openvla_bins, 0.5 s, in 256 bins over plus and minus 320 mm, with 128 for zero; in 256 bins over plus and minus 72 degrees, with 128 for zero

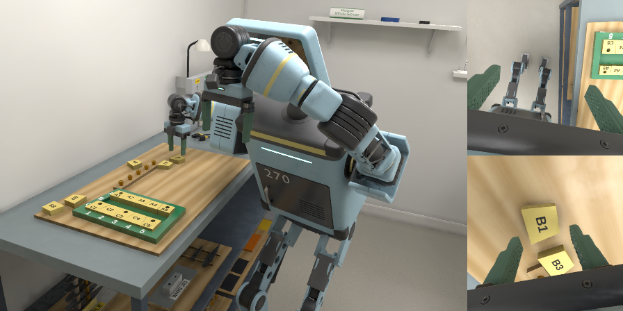R -244 -23 1651, -5 93 36, 79 26 -55, 62. L -19 -58 922, -6 93 36, -80 -26 54, 110. Base. Camera 1513, 6 -93 -37

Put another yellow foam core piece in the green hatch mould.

129 129 131 127 130 129 143 128 128 128 128 128 128 255 128 128 128
